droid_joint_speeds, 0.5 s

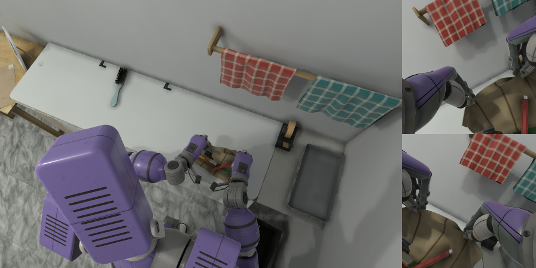R joints 10 27 -17 135 -2 -59 37, 437 -142 942, 41 16 -90, 91 -1 42, 0, tips 14 40 125, 20 52 126, 4 50 125, -12 47 122. L joints 54 30 -74 126 -17 -83 80, 439 -2 942, 41 -16 -90, -91 1 -42, 0, tips 14 -40 125, 21 -51 126, 4 -50 125, -12 -47 122. Torso joints 484. Base. Camera 144 -190 1965, 30 21 -93, 39 -92 -8

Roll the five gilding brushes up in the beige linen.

[0.07, -0.01, -0.02, -0.06, 0.04, -0.04, -0.02, 0.99, 0.000, 0.000, 0.000, 0.000, 0.000, 0.000, 0.000, 0.000, 0.000, 0.000, 0.000, 0.000, 0.01, -0.01, 0.02, -0.06, 0.04, 0.05, 0.00, 1.00, 0.000, 0.000, 0.000, 0.000, 0.000, 0.000, 0.000, 0.000, 0.000, 0.000, 0.000, 0.000, 0.000, 0.000, 0.000, 0.000]
